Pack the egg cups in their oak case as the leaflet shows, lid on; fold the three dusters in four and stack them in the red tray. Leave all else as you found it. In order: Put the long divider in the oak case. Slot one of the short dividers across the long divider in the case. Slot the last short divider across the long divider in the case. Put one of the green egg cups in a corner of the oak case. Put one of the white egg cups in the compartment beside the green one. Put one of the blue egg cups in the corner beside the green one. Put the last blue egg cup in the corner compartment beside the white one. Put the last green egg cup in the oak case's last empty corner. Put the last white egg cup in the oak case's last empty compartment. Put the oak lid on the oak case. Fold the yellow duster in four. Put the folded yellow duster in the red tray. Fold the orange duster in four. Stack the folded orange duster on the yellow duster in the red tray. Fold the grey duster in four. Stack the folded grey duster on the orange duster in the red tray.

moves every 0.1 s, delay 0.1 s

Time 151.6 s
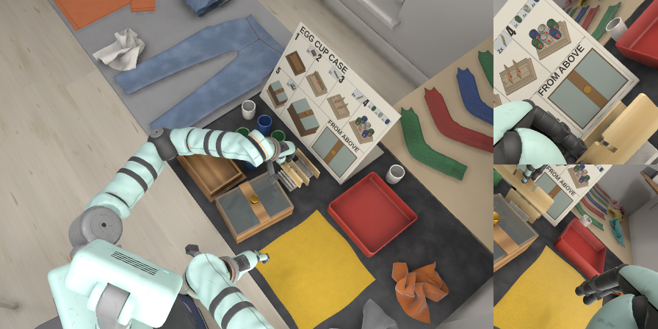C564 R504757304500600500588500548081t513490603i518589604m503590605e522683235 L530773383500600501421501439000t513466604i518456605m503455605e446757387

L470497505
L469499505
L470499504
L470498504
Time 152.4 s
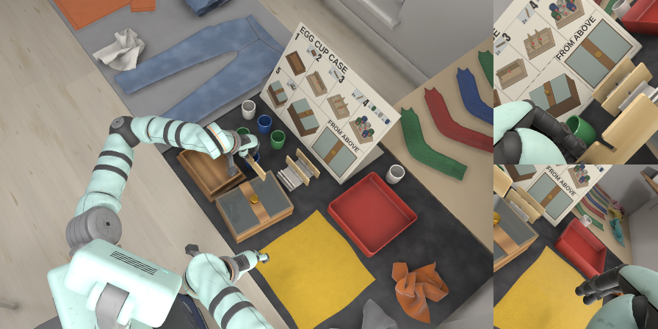C564 R504757304500600500588500548081t513490603i518589604m503590605e522683235 L502772388501600501421501439000t513466604i518456605m503455605e416752395

L470499505499500501500
L469499505
L469499505e467491497
L470498505e469493495
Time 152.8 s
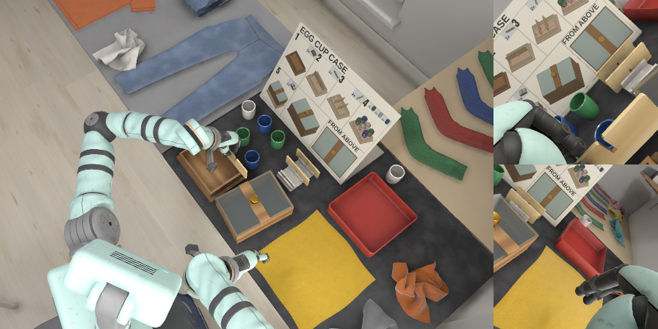C564 R504757304500600500588500548081t513490603i518589604m503590605e522683235 L491772390500600500421500439000t513466604i518456605m503455605e404748394

L471499504e469496494
L473502503
L477508503
L485514502
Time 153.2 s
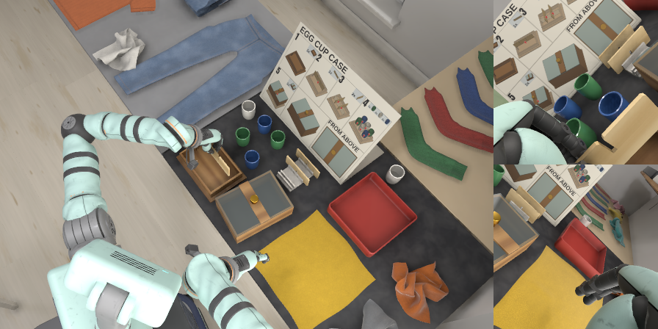C564 R504757304500600500588500548081t513490603i518589604m503590605e522683235 L478774392500600500421500439000t513466604i518456605m503455605e388749391

L492520501
L497518500
L499513499
L499507498
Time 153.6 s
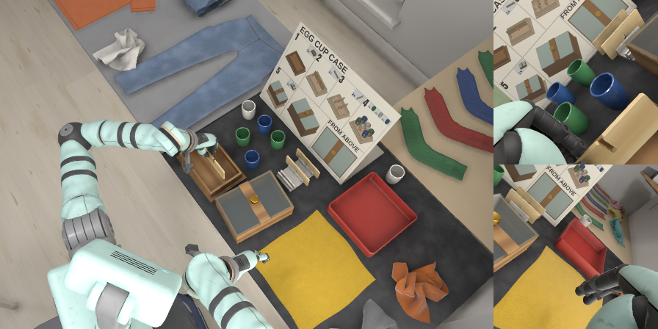C564 R504757304500600500588500548081t513490603i518589604m503590605e522683235 L476782393500600500421500439000t513466604i518456605m503455605e385754389

L499501498t504476488m501509495
hold
hold
L499499499501500499500
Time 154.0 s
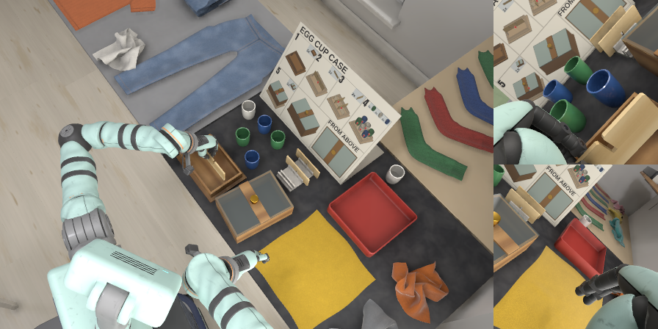C564 R504757304500600500588500548081t513490603i518589604m503590605e522683235 L476783392500600500421500439000t513466604i518456605m502455605e385755389

L499500499502500499500
L499501499502500498500
L499502499503500497500
L499502498503500497500
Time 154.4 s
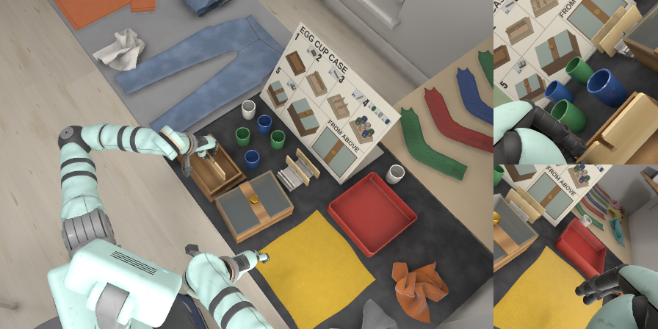C564 R504757304500600500588500548081t513490603i518589604m503590605e522683235 L476784393502600502421503439000t513466604i518456605m502455605e384757388

L499502498503500498500
L499501498503499498500
L500500499
L500500499
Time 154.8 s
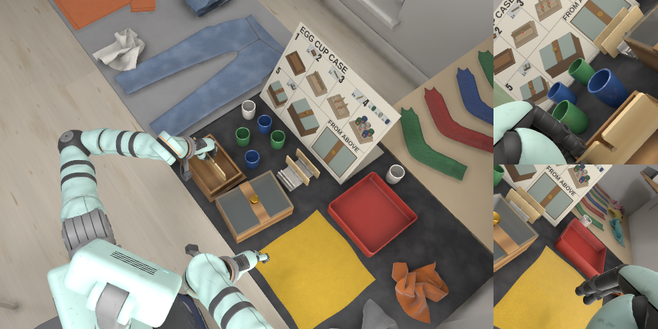C564 R504757304500600500588500548081t513490603i518589604m503590605e522683235 L476786393506600507421509439000t513466604i518456605m502455605e383761387

hold
hold
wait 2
L499498498500501500500
L499499498
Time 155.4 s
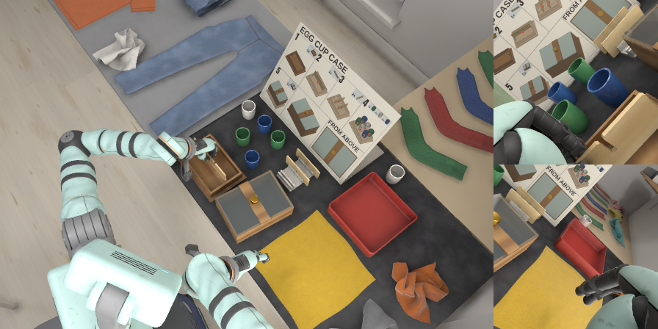C564 R504757304500600500588500548081t513490603i518589604m503590605e522683235 L476786393505600507421509439000t513466604i518456605m502455605e383761387

L499500499500501499500
L499500499
L499499499500501500500
L499499498500501500500
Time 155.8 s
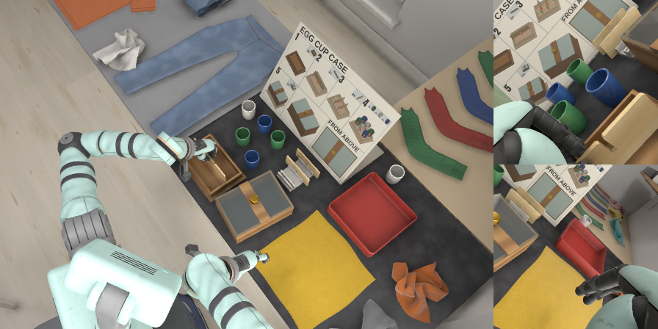C564 R504757304500600500588500548081t513490603i518589604m503590605e522683235 L476787392506600506420509440000t513466604i518456605m502455605e382762386

hold
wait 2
L500499499
L500500500499500500500
L500501500e502506499
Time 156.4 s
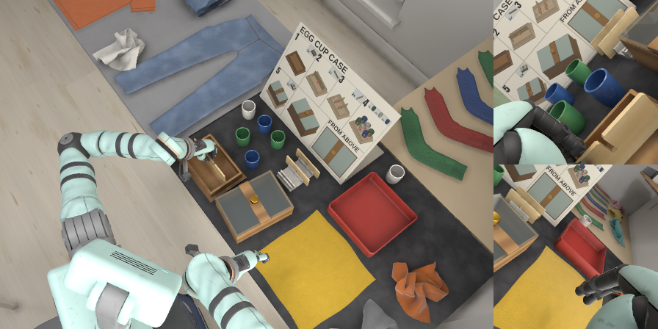C564 R504757304500600500588500548081t513490603i518589604m503590605e522683235 L476787392506600506420509441000t513466604i518456605m502455605e382763386

L499501499
L499502499
L499503499
L500498499
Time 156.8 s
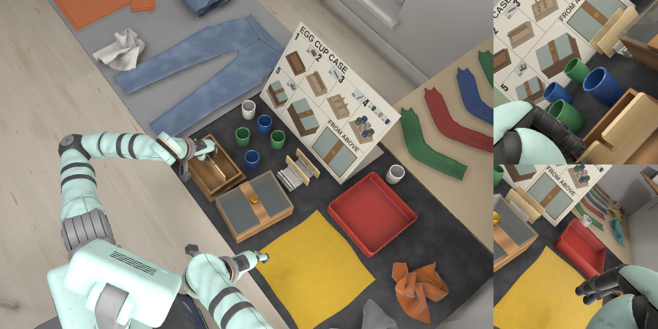C564 R504757304500600500588500548081t513490603i518589604m503590605e522683235 L476788392507600506420509441000t513466604i518456605m502455604e382764385

Lt502476488i498518491
hold
L499498499
hold
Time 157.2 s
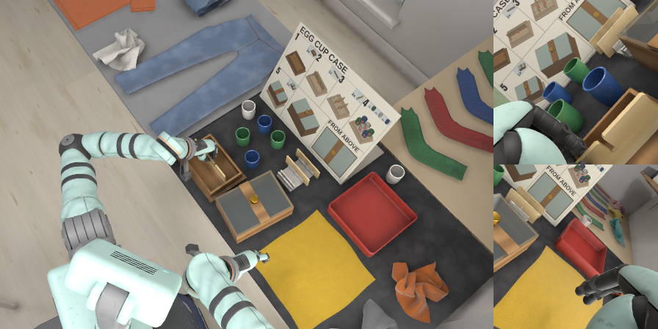C564 R505757304500600500588500548081t513490603i518589604m503590605e522683235 L476788393506600505420508440000t513466604i518456605m502455604e382764386

hold
hold
L499498498
L499498498501500500500
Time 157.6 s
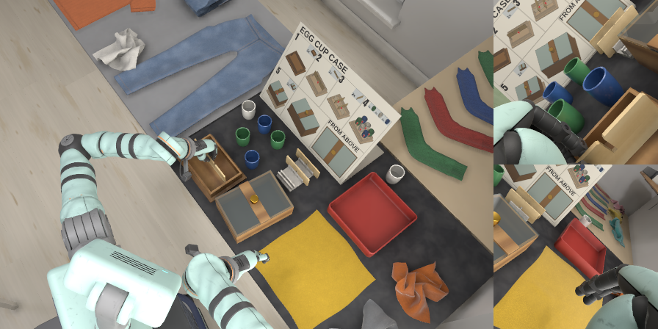C564 R504757304500600500588500548081t513490603i518589604m503590605e522683235 L476788393506600505420508440000t513466604i519456605m502455604e382764386

hold
hold
L499499498
L499500499
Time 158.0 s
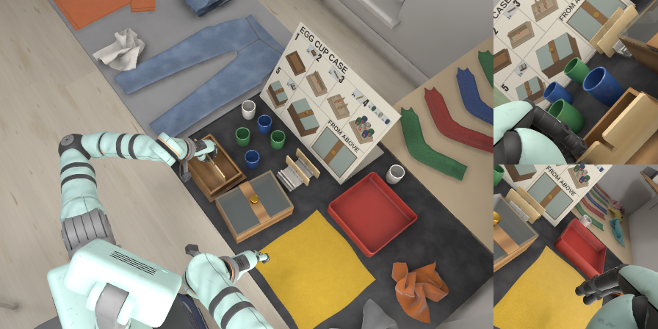C564 R504757304500600500588500548081t513490603i518589604m503590605e522683235 L476788392506600506420509441000t513466604i519456605m502455605e382764386

L499500499
L499500499
L500501499
L500501499
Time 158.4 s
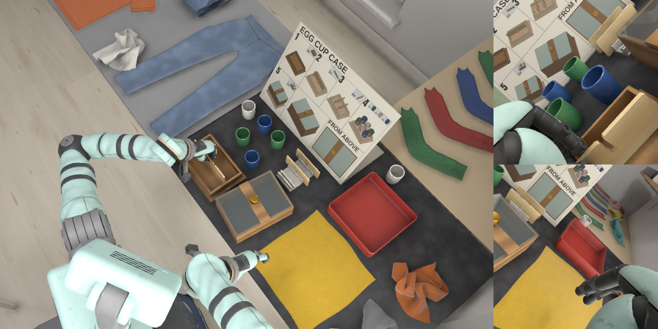C564 R504757304500600500588500548081t513490603i518589604m503590605e522683235 L476789392506600506420509441000t513466604i519456605m502455605e382765385

L499502499
L499503498
L500503498
L500503499
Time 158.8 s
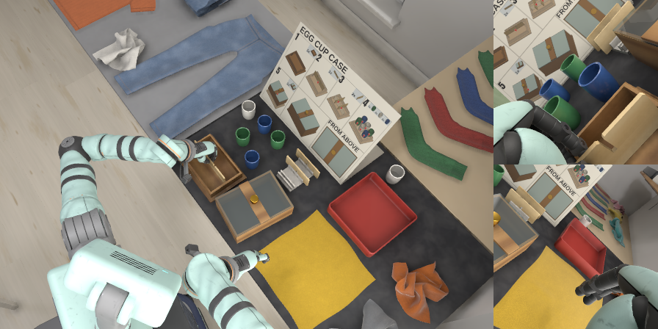C564 R504757304500600500588500548081t513490603i518589604m503590605e522683235 L476791392506600506420509441000t513466604i519456605m502455605e382766385

L499503499
L499503499
L500502499
L500501499
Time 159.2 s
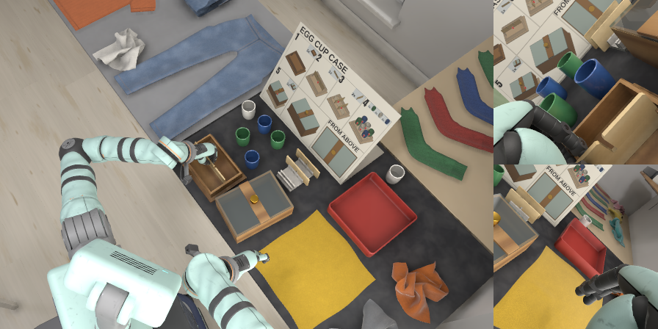C564 R504757304500600500588500548081t513490603i518589604m503590605e522683235 L476793392506600506420509441000t513466604i519456605m502455605e382767384

L499501499
L499502499
L499502499t503476488i498519490m502509495
L499501498
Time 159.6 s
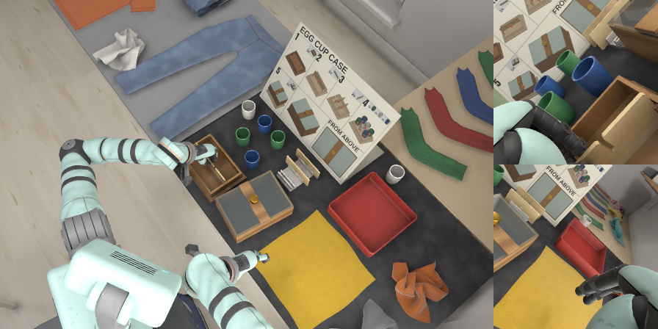C564 R504757304500600500588500548081t513490603i518589604m503590605e522683235 L476794392507600506420509441000t513466604i518456605m503455604e381768384

L500498499
L500498499i499518491m499508496
hold
hold
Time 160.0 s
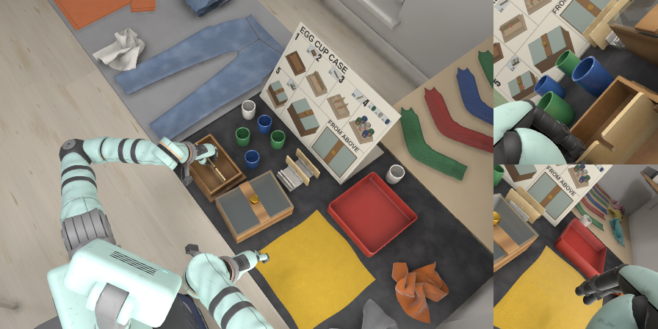C564 R504757304500600500588500548081t513490603i518589604m503590605e522683235 L476794392506600506420509441000t513466604i517456605m504455605e382768384

Li499519490m501509495
hold
Lt502480491i499515493m501508496
Lt501492498i500506498m500503499
Lt500501500i501500500m499500500
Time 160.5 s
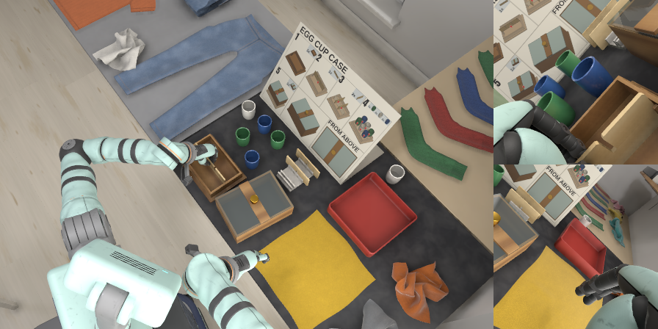C564 R504757304500600500588500548081t513490603i518589604m503590605e522683235 L476794392506600506420509441000t513466604i517455605m503455605e382768384

Lt500501500i501499500m499499500
Lt500501500i500498500m499498500
Lt500502500i500498500m500497500
Lt500505500i500494500m500494500
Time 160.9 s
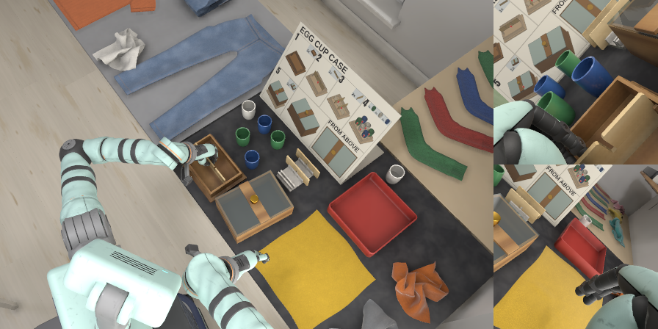C564 R504757304500600500588500548081t513490603i518589604m503590605e522683235 L476794392506600506420509441003t513469604i518453606m502453605e382768384

Lt500507500i500492500m501493500
Lt500505500i500494500
hold
hold
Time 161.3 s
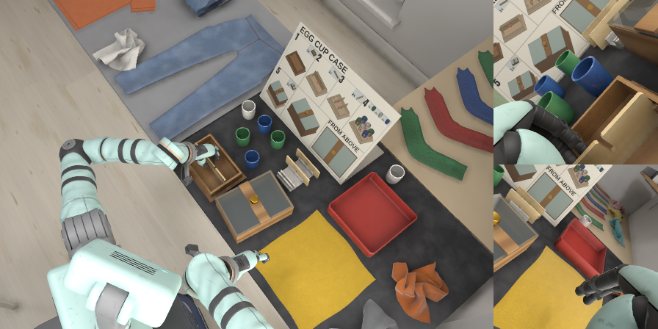C564 R504757304500600500588500548081t513490603i518589604m503590605e522683235 L476794392506600506420509441016t512475604i518446606m503446605e382768384

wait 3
L499491499
L499482499
L500475499
L501471498
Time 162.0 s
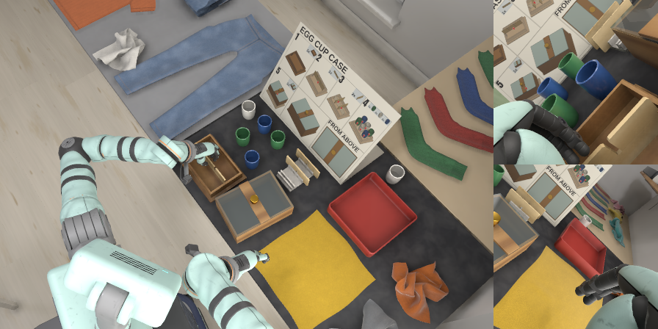C564 R504757304500600500588500548081t513490603i518589604m503590605e522683235 L476791392506600506420509441016t513475604i518446606m503446605e382766385

L505472498
L510477499
L517484499
L523490498e526491510
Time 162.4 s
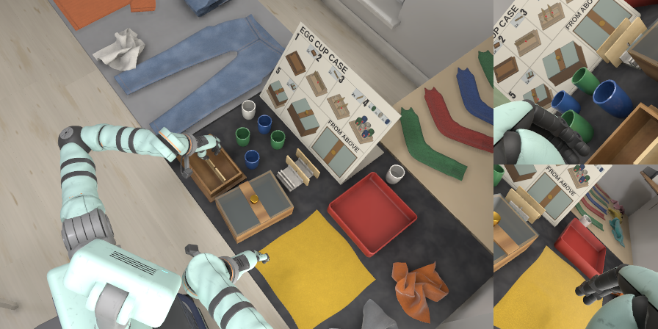C564 R504757304500600500588500548081t513490603i518589604m503590605e522683235 L478780392506600506420509441016t513475604i518446606m503446605e385756389

L528494498
L530497498
L531498498500500499500
L531498498
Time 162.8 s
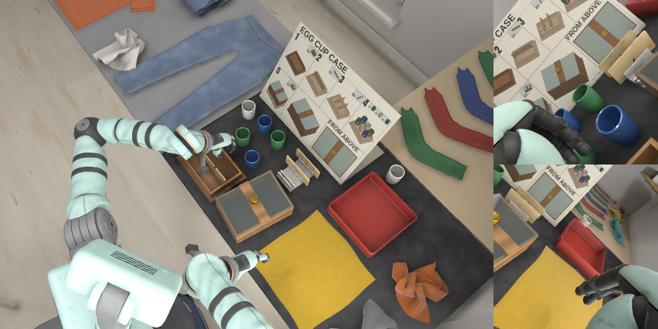C564 R504757304500600500588500548081t513490603i518589604m503590605e522683235 L492778392506600506420508440016t513475604i518446606m503446605e402754393

L531497497500500499500
L531498497
L531498497500500499500
L531498497
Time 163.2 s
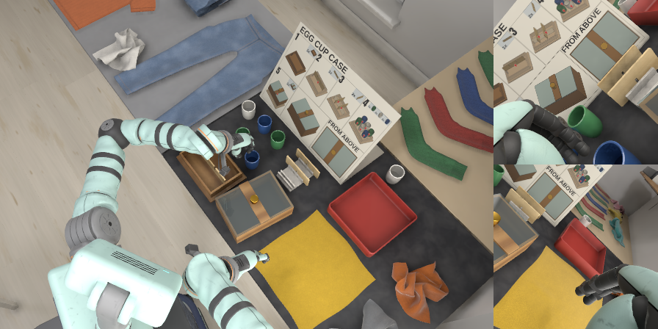C564 R504757304500600500588500548081t513490603i518589604m503590605e522683235 L504777392506600506420508440016t513475604i518446606m503446605e413757394

L532499498e536513492
L532499498e535512491
L531499497
L531499497
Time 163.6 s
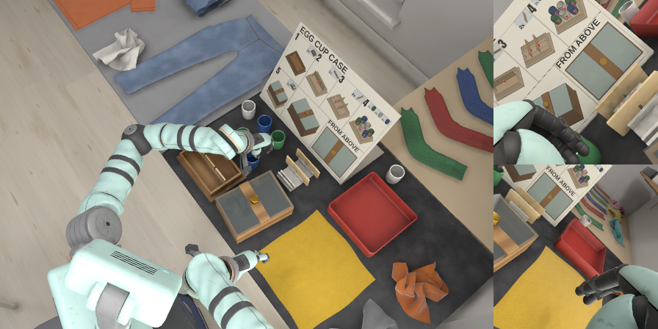C564 R504757304500600500588500548081t513490603i518589604m503590605e522683235 L520777392506600505421508440016t513475604i518446606m503446605e431761391

L532498497
L531499497500500499500
L528503497
L524509497
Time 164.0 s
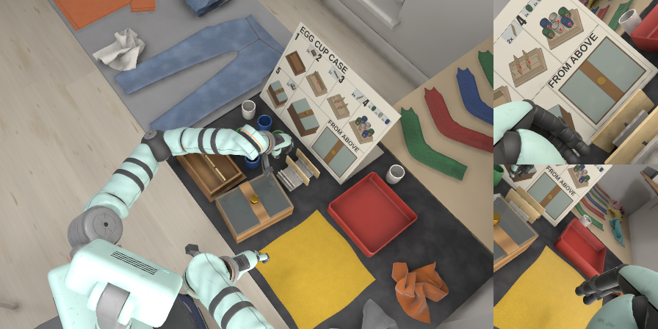C564 R504757304500600500588500548081t513490603i518589604m503590605e522683235 L533778392506600505421508440016t512475604i518446606m503446605e444762386

L517516498
L511521498
L506519499
L503514499
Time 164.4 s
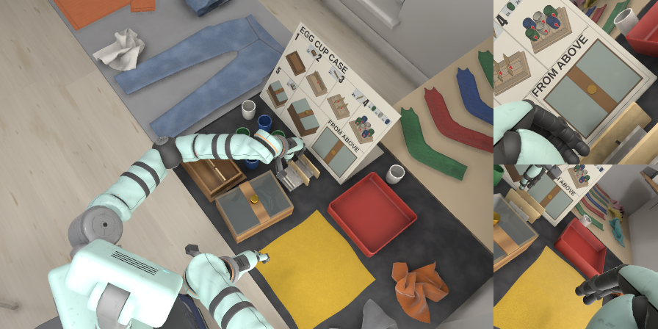C564 R504757304500600500588500548081t513490603i518589604m503590605e522683235 L540784392506600505421508440016t512475604i518446606m503446605e448765384

L502507498
hold
hold
hold
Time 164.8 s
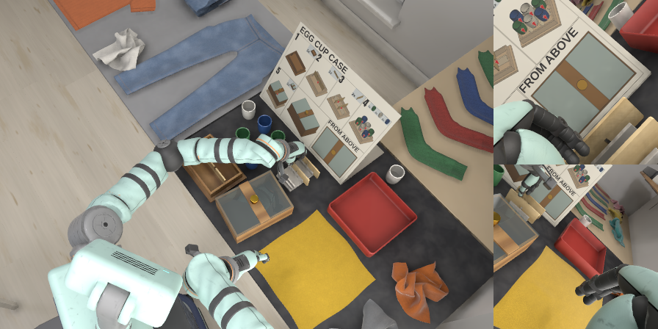C564 R504757304500600500588500548081t513490603i518589604m503590605e522683235 L541788392507600505421508440016t513475604i518446606m503446605e448767383

L499499499
L499502499500499500500
L499503499
L499503499
L499504499
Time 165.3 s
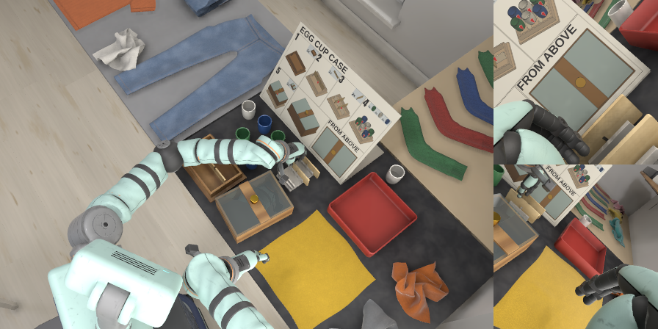C564 R504757304500600500588500548081t513490603i518589604m503590605e522683235 L541790392507600505421508439016t512475604i518446606m503446605e448768383

L499504498
L499503498
L499503499
L499503499500500501500
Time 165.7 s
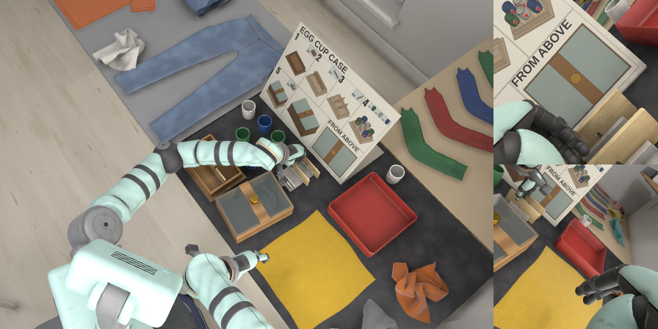C564 R504757304500600500588500548081t513490603i518589604m503590605e522683235 L541793392507600505421508439016t512475604i518446606m503446605e447769383

L500503499
L500503499
hold
L499499499
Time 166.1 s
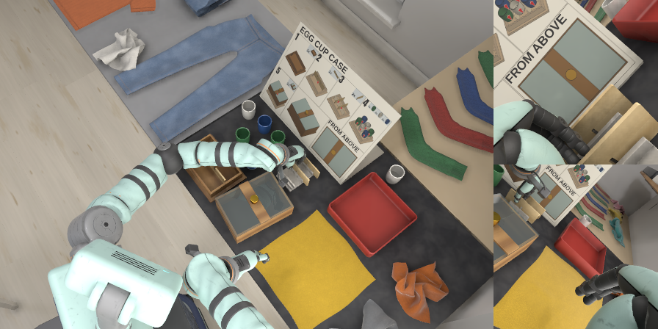C564 R504757304500600500588500548081t513490603i518589604m503590605e522683235 L541795392506600505421507439016t512475604i518446606m503446605e447769382

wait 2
Lt500495500i500506500m500504500
Lm500505500
Lt500495500i500507500
Lt500495500i500507499m500505500
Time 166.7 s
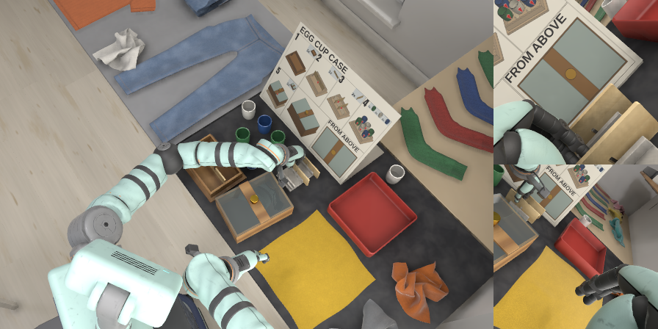C564 R504757304500600500588500548081t513490603i518589604m503590605e522683235 L541795392506600505421507439008t513471605i518451606m503449605e447769382

Lt500496500i500507499m500505500
Lt500495500m500505500
Lt500500499i500501500m500505500
Lt501491497i499505498m501502499
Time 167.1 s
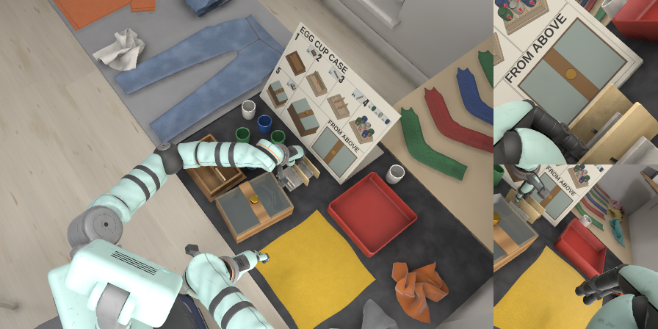C564 R504757304500600500588500548081t513490603i518589604m503590605e522683235 L541795392506600505421507439001t513469605i518455606m503454606e447769382

Lt502481492i499512495m501504497
Lt503472487i499517491m501506495
Li499517491m500507495
L499496499i498518491m500508496
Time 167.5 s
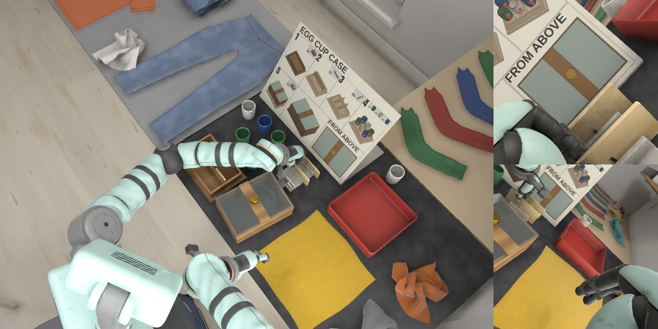C564 R504757304500600500588500548081t513490603i518589604m503590605e522683235 L541795392506600505421507439000t513467604i517456605m504455605e447769382

L499493499
L499490499
L499489499
L500488499
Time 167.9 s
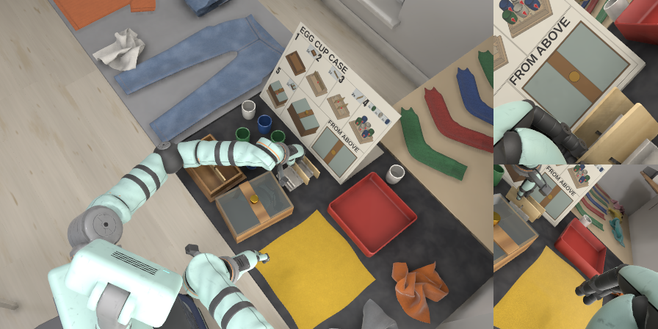C564 R504757304500600500588500548081t513490603i518589604m503590605e522683235 L541792392506600505421507439000t512466604i518456605m503455605e447769382

L500488498
L499488498
L499484499
L499480499
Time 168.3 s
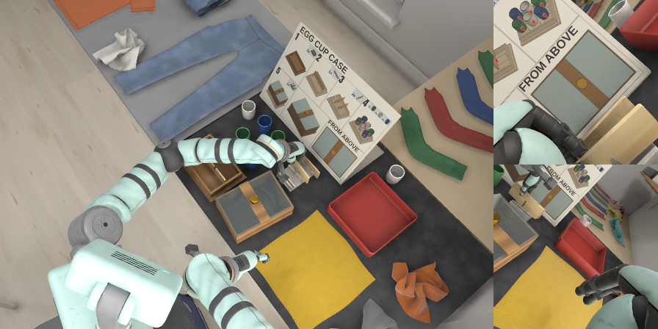C564 R504757304500600500588500548081t513490603i518589604m503590605e522683235 L541788392506600505421507439000t512467604i518456605m503455605e448767383

L498476498
L496475498500502500500
L491479499500507500500
L485486499500512500500
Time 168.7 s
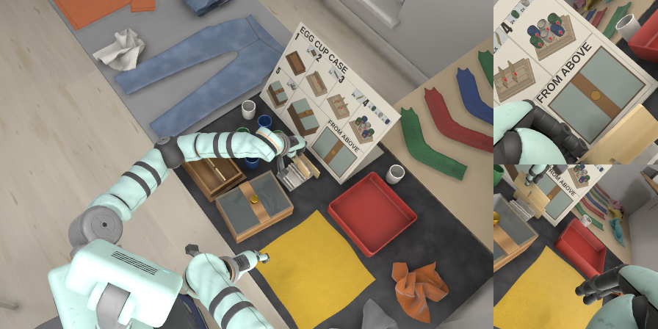C564 R504757304500600500588500548081t513490603i518589604m503590605e522683235 L540778392506600505419508441000t512467604i518456605m503455605e449763384

L481491499500515500500
L478495499500516500500
L478497499500517500500
L478497498500517500500
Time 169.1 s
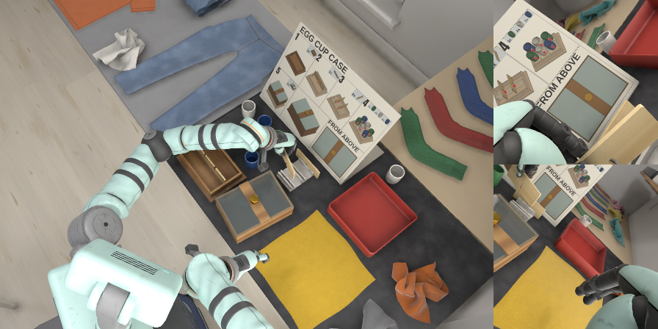C564 R504757304500600500588500548081t513490603i518589604m503590605e522683235 L532776392507600504408508461000t512467604i518457605m503455605e440762388

L478497498500517500500
L479498499499517500500t505475488
L479498499499517501500
L478498499500517501500
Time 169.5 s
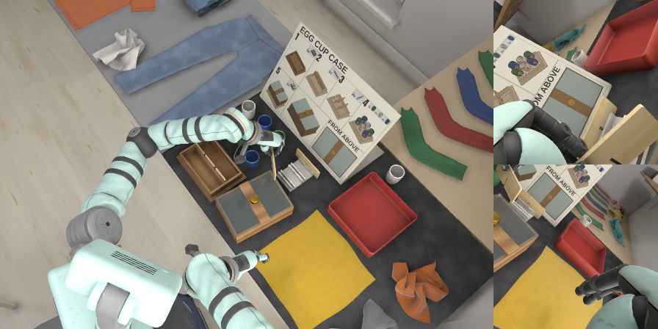C564 R504757304500600500588500548081t513490603i518589604m503590605e522683235 L522775391508600502401508486000t513467604i518457605m503455605e429762391

L478498499500517500500
L478498499499516500500
L479498499499516500500
L479498499500517501500
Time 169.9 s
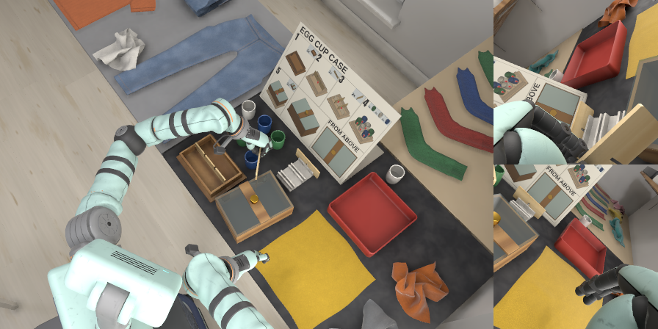C564 R504757304500600500588500548081t513490603i518589604m503590605e522683235 L513775391508600499401508511000t513467604i518456605m503455605e421762392

L479498498500517501500
L478498499500517500500
L478498499500517500500
L478499499500517501500
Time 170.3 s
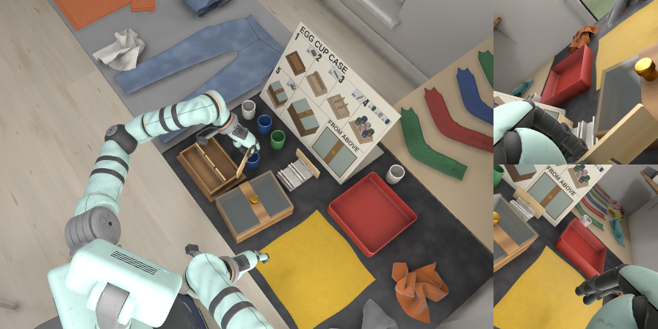C564 R504757304500600500588500548081t513490603i518589604m503590605e522683235 L504775391508600498407508536000t513467604i518456605m503455605e414762393

L479499499500517501500
L479498499499516501500
L478498499499516501500
L478499499500517501500e495500500
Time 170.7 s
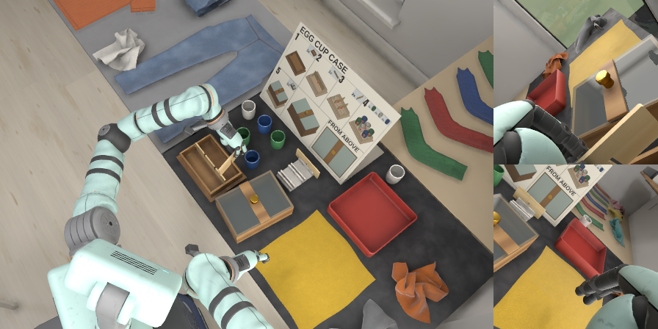C564 R504757304500600500588500548081t513490603i518589604m503590605e522683235 L493774390507600495421508560000t513467604i518456605m503455605e408761393

L477500498500517501500e495501499
L479503498500515501500
L485508499500512500500
L491512499500508500500
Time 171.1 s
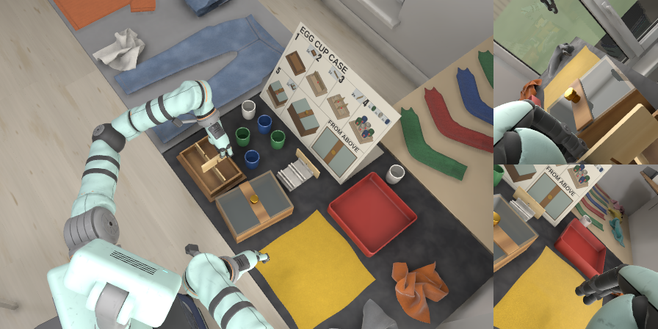C564 R504757304500600500588500548081t513490603i518589604m503590605e522683235 L485777390506600494436508577000t513467604i518456605m503455605e405761392

L496513499500504501500
L499511499
hold
hold
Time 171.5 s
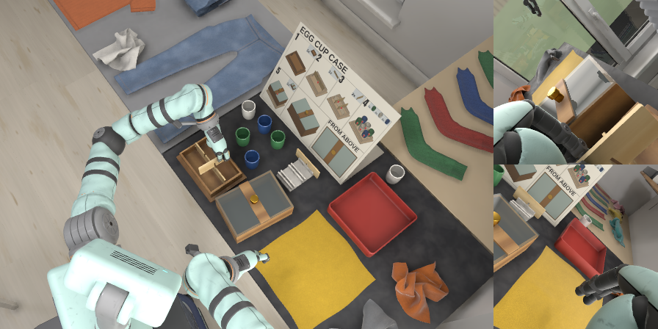C564 R504757304500600500588500548081t513490603i518589604m503590605e522683235 L484781390505600494439508579000t513467604i518456605m503455605e405764392

L499498498
hold
hold
L500500499500499500500
L500500499499498500500
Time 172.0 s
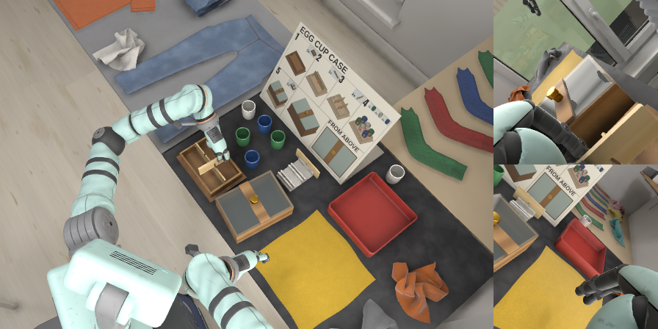C564 R504757304500600500588500548081t513490603i518589604m503590605e522683235 L484781390505600494439508579000t513467604i518456605m503455605e405764392

L499500499499497500500
L499500498
L499500498499498500500
L499500498499498500500
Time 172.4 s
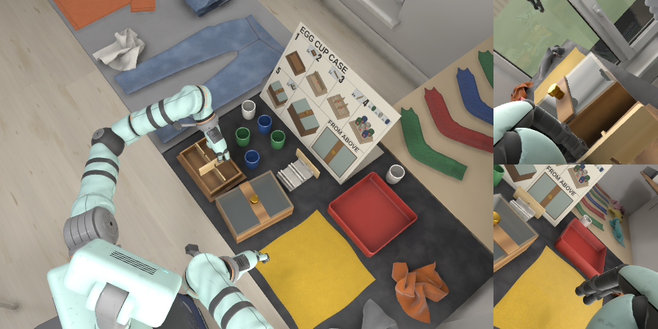C564 R504757304500600500588500548081t513490603i518589604m503590605e522683235 L484782390505600493436509577000t513467604i518456605m503455605e404765391

hold
hold
L500498499
L500499499
L500501499
